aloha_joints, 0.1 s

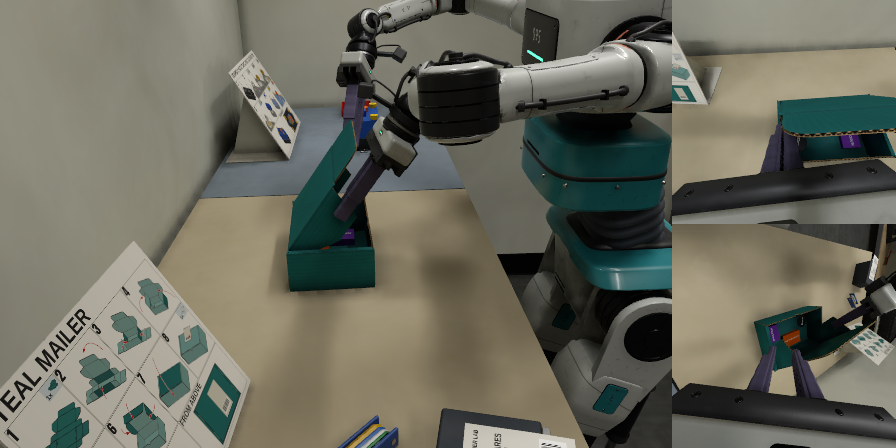R joints 112 62 -116 108 -57 52 48, 469 -172 1000, 14 59 -80, 23 77 60, 30. L joints 91 30 -100 124 50 -88 106, 479 92 948, 59 4 -81, 13 -99 4, 2. Torso joints 376. Base. Camera 424 1029 1358, 7 -91 -42, -100 -5 -5
[1.587, 0.520, -1.740, 2.158, 0.872, -1.541, 1.845, 0.01, 1.955, 1.088, -2.029, 1.877, -0.988, 0.907, 0.830, 0.23, 0.376, 0.000, 0.000, 0.000]

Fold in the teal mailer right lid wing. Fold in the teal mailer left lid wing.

[1.544, 0.495, -1.823, 2.229, 0.674, -1.598, 1.955, 0.00, 1.726, 1.120, -1.911, 1.675, -0.561, 1.014, 0.558, 0.23, 0.376, 0.000, 0.000, 0.000]
